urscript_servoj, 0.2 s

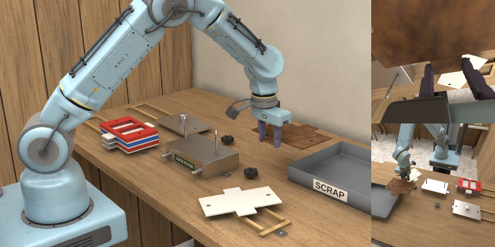R joints 29 39 22 96 -34 56 -15, 581 -138 125, 0 0 -100, 1 -100 0, 43. Torso joints 522. Base. Camera -273 -1059 634, 52 78 -35, 82 -57 -5
servoj([0.5122, 0.6860, 0.3810, 1.6756, -0.5869, 0.9824, -0.2574])
rq_move(104)
set_torso([0.522])
set_base([0.000, 0.000, 0.0000])

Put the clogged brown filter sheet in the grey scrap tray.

servoj([0.5395, 0.7856, 0.3572, 1.5101, -0.6143, 1.0552, -0.3617])
rq_move(136)
